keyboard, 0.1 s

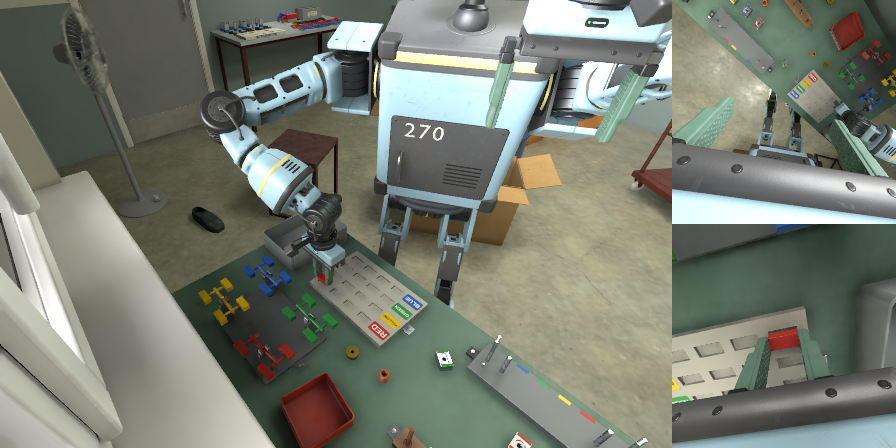R -28 706 637, 0 100 1, -67 -1 74, 33. L 246 171 392, 0 100 1, -96 0 29, 110. Base. Camera 1509, 0 64 77, 100 -1 0

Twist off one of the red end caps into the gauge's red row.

R> d1 f2 w1 x9
